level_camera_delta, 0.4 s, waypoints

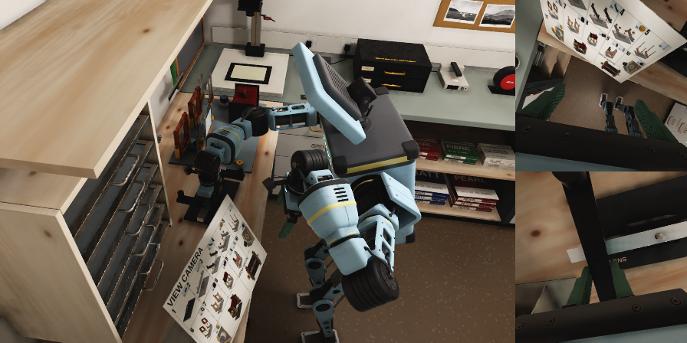R -143 1076 981, 0 100 1, 24 0 97, 29. L 94 822 704, -26 97 -1, -4 0 100, 110. Base. Camera 1175, 2 68 73, 100 -3 0

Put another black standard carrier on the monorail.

R500517502500500500471 L500500500 B500500500
